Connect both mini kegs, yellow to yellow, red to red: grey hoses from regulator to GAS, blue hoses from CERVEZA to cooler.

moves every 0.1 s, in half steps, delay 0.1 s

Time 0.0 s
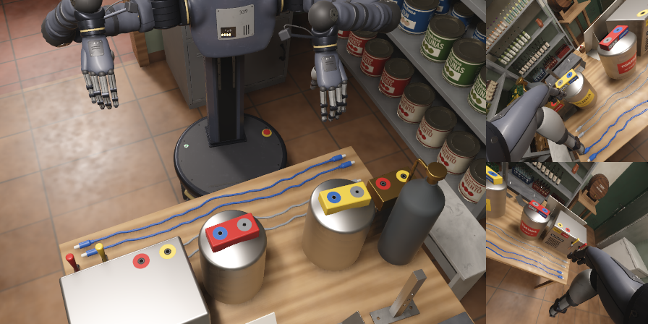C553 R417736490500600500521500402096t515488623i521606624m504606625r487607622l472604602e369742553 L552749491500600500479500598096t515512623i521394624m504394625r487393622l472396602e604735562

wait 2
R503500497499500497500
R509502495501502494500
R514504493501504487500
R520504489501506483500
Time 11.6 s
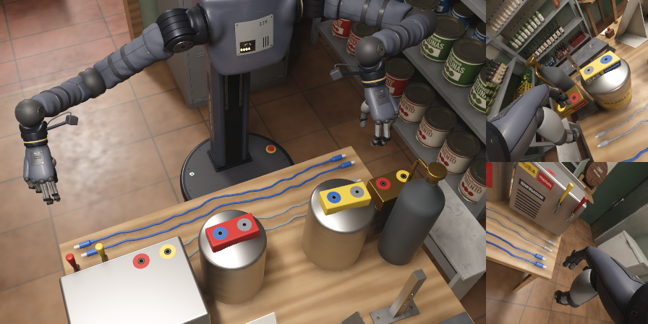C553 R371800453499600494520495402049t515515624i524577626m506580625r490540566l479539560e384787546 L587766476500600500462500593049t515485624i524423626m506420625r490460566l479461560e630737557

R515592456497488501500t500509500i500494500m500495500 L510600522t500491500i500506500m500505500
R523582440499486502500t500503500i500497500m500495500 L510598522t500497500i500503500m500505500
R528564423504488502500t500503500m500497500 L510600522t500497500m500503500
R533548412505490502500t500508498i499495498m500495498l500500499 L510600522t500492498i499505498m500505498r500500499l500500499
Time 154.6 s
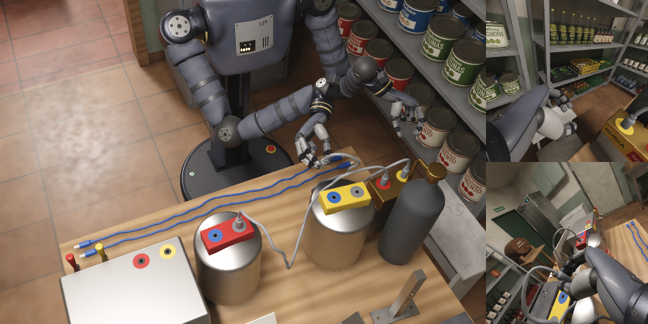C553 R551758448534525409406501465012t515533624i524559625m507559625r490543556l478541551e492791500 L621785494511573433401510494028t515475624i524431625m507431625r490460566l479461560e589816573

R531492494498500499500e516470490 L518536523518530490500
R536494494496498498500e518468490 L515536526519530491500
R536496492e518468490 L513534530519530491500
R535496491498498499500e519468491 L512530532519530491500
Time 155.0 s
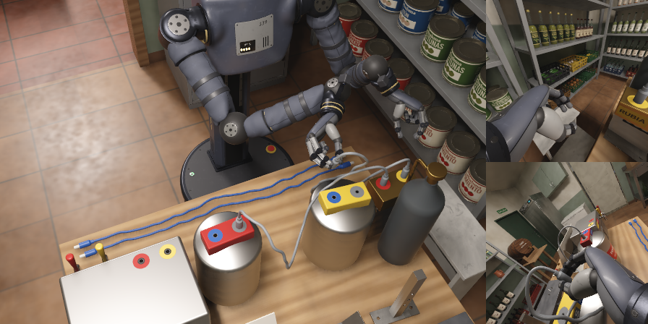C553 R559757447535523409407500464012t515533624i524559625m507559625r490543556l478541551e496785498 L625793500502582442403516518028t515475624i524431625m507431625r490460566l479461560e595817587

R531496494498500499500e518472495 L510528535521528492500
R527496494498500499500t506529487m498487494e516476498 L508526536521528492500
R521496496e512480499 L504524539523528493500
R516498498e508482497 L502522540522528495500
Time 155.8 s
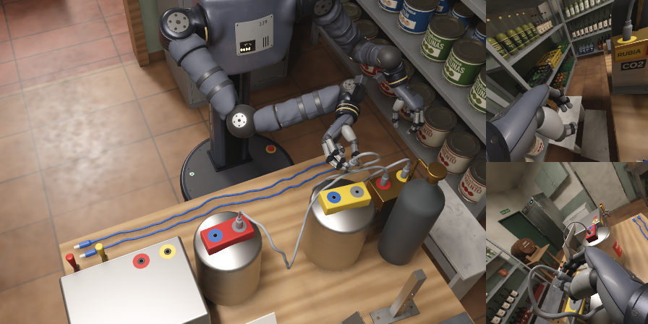C553 R568756444535521409407500464012t516533624i524560625m506560625r490543556l478541551e501775496 L627805517494596472422513561028t515475624i524431625m507431625r490460566l479461560e607809611

R504498500e501486494 L501512513511512496500
Re500490496 L501506507505506498500
hold
hold
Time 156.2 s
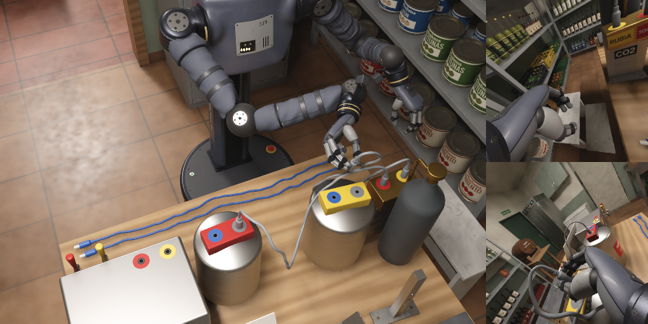C553 R569756444535521409407500464012t516533624i524560625m506560625r490543556l478541551e502772495 L627808520493597478428510569028t515475624i524431625m507431625r490460566l479461560e609806616

R500500500
hold
R503500497
R514502489493498497500e503488497
R525510478485498495500e506480496
R527528475479500493500t504528488e504486500
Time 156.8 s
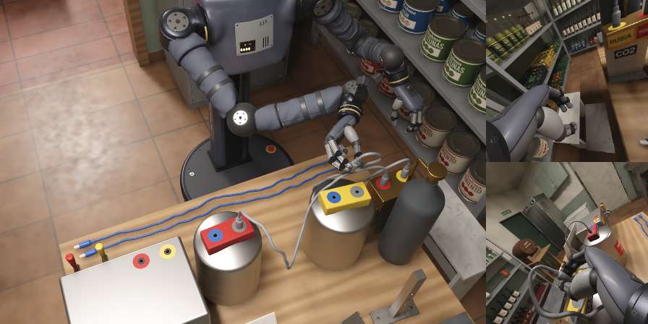C553 R569756444535520409407500464012t516533624i524560625m506560625r490543556l478541551e502771494 L627807520493597478428510568028t515475624i524431625m507431625r490460566l479461560e609806616

R522546479475500491500e509504509
R512550488481500494500e505528518
R502544496491500496500t503529488i497483494m500485493e500546524
R497530503e498538519
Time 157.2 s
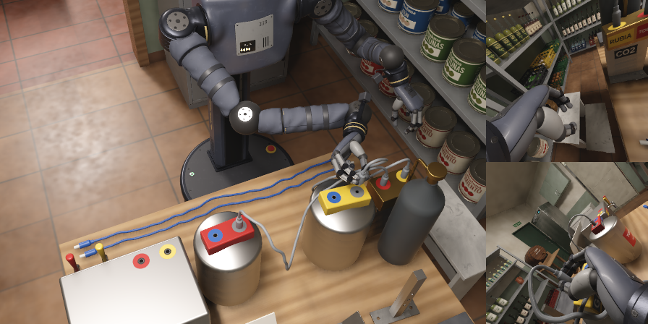C553 R574762439536503407407499464012t515533624i524560625m506560625r490543556l478541551e504772496 L627808520493597478428510568028t515475624i524431625m507431625r490460566l479461560e609806616

R498516504e497520512
hold
R500502500
hold
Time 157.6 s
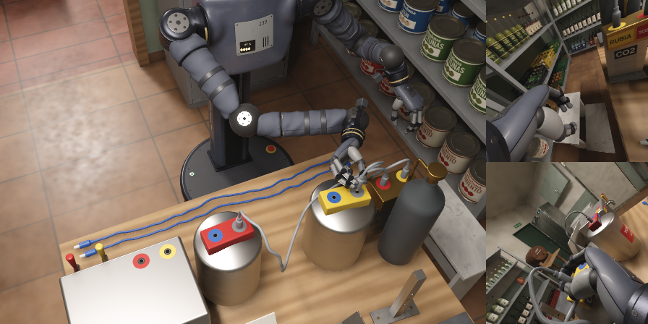C553 R574768439536501407407499464012t514533624i523559626m507560625r490543556l478541551e504777499 L627807520494597478428510568028t515475624i524431625m507431625r490460566l479461560e609806616

L500500500
hold
R500504500
R502508501
R502510501
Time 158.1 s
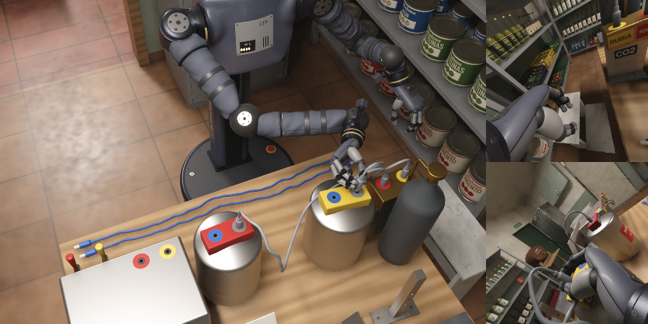C553 R574768439536501407407499464012t514533624i523559626m507560625r490543556l478541551e504778499 L627808520493597478428510568028t515475624i524431625m507431625r490460566l479461560e609806616

R500508500
R500508500
R502508501
R502508501
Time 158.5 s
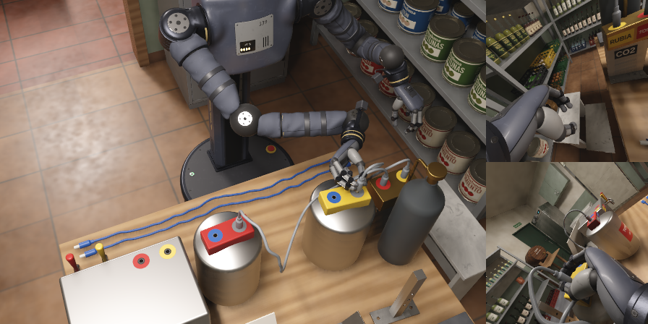C553 R575770439536501407407499464012t514533624i523559626m508560626r490543556l478541551e504778500 L627807520493597478428510568028t515475624i524431625m507431625r490460566l479461560e609806616

R499508502
R498508499500500500500
R497510497
R500510496
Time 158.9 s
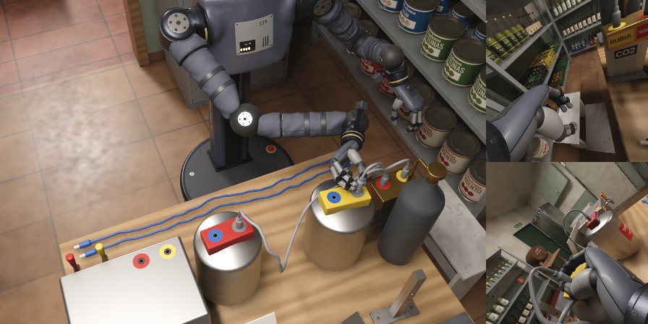C553 R575770439536500407407499464012t514533624i523559626m508560626r490543556l478541551e504779501 L627807520494597478428510568028t515475624i524431625m507431625r490460566l479461560e609806616

R502510495
R503512497
R500512500
hold
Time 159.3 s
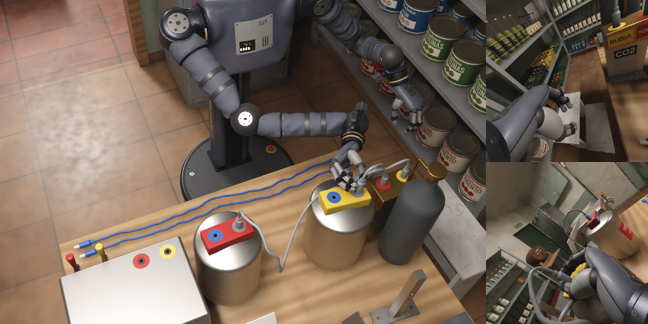C553 R575771439536500407407499464012t515533624i524559626m508560626r490543556l478541551e505780502 L627807520494597478428510568028t515475624i524431625m507431625r490460566l479461560e609806616

hold
hold
R500506500t504530487m498484492e501510507
R500498500t503526490i498486495m498486494r500500501l500500501e498506504
